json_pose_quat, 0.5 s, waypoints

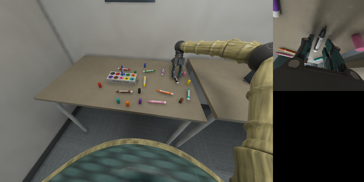R 821 -239 35, -50 -5 -86, 11 -99 0, 38. Base. Camera 130 11 517, 68 10 -72, 14 -99 0
{"arm": {"position": [0.821, -0.239, 0.035], "rotation": [0.013, 0.964, 0.053, -0.261], "gripper": 0.038}, "base": [0.000, 0.000, 0.000]}

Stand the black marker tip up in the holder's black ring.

{"arm": {"position": [0.821, -0.239, 0.031], "rotation": [0.012, 0.964, 0.054, -0.259], "gripper": 0.000}}
